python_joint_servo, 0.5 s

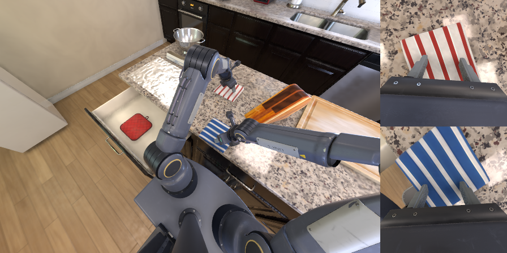R joints -28 41 19 116 132 -27 22, 347 99 942, 16 30 -94, 89 -46 0, 68. L joints -4 51 -25 68 27 35 130, 694 268 943, 48 -17 -86, -35 -94 0, 68. Torso joints 539. Camera 24 45 1537, 39 33 -86, 65 -76 0
right.servo_j([-0.495, 0.716, 0.332, 2.019, 2.307, -0.480, 0.376])
right.gripper.move(0.068)
left.servo_j([-0.077, 0.893, -0.438, 1.195, 0.467, 0.613, 2.262])
left.gripper.move(0.068)
torso.move(0.539)

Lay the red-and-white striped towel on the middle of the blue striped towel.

right.servo_j([-0.494, 0.721, 0.331, 2.019, 2.307, -0.481, 0.374])
left.servo_j([-0.092, 0.661, -0.483, 1.560, 0.357, 0.593, 2.193])
